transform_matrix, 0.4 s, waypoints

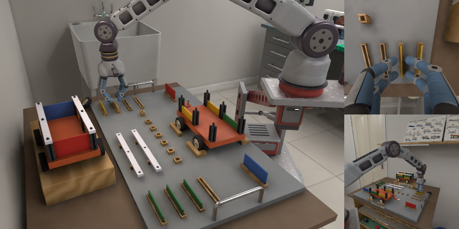R 361 -711 67, 0 0 -100, 49 -87 0, 15, tips 18 -16 147, 18 15 147, -18 16 146, -18 -16 146. Base. Camera 1342 -412 546, -87 -7 -48, -8 100 1
matrix: 0.871 0.491 0.001 0.361 0.491 -0.871 0.004 -0.711 0.003 -0.003 -1.000 0.067; gripper: 0.015; thumb: 0.018 -0.016 0.147; index: 0.018 0.015 0.147; middle: -0.018 0.016 0.146; ring: -0.018 -0.016 0.146
base: 0.000 0.000 0.000

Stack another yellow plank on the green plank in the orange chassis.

matrix: 0.871 0.491 0.001 0.361 0.491 -0.871 0.003 -0.710 0.002 -0.002 -1.000 0.048; gripper: 0.007; thumb: 0.018 -0.010 0.147; index: 0.018 0.010 0.147; middle: -0.018 0.011 0.146; ring: -0.018 -0.012 0.146
